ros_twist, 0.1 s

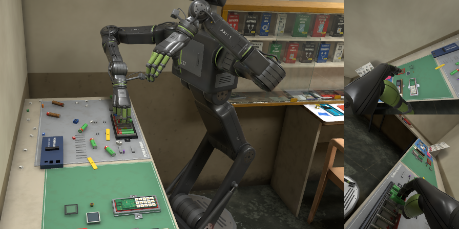R 374 -75 58, 1 -1 -100, 31 95 -1, 13, tips 15 31 124, 24 60 125, 6 59 125, -10 43 56, -22 41 51. L 446 312 411, 0 0 -100, -100 0 0, 96, tips 15 12 123, 21 -106 124, 4 -106 125, -13 -107 122, -28 -104 102. Base. Camera 1130 1315 840, -53 -73 -43, -83 56 7

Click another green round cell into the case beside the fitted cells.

right_twist: {linear: {x: 0.006, y: 0.000, z: -0.038}, angular: {x: 0.00, y: 0.00, z: 0.00}}
right_gripper: {position: 0.000}
right_thumb: {thumb_x: 0.000, thumb_y: 0.000, thumb_z: 0.000}
right_index: {index_x: 0.000, index_y: 0.000, index_z: 0.000}
right_middle: {middle_x: 0.000, middle_y: 0.000, middle_z: 0.000}
right_ring: {ring_x: 0.000, ring_y: 0.000, ring_z: 0.000}
right_little: {little_x: 0.000, little_y: 0.000, little_z: 0.000}
left_twist: {linear: {x: 0.000, y: 0.000, z: 0.000}, angular: {x: 0.00, y: 0.00, z: 0.00}}
left_gripper: {position: 0.096}
left_thumb: {thumb_x: 0.000, thumb_y: 0.000, thumb_z: 0.000}
left_index: {index_x: 0.000, index_y: 0.000, index_z: 0.000}
left_middle: {middle_x: 0.000, middle_y: 0.000, middle_z: 0.000}
left_ring: {ring_x: 0.000, ring_y: 0.000, ring_z: 0.000}
left_little: {little_x: 0.000, little_y: 0.000, little_z: 0.000}
cmd_vel: {linear: {x: 0.000, y: 0.000}, angular: {z: 0.00}}
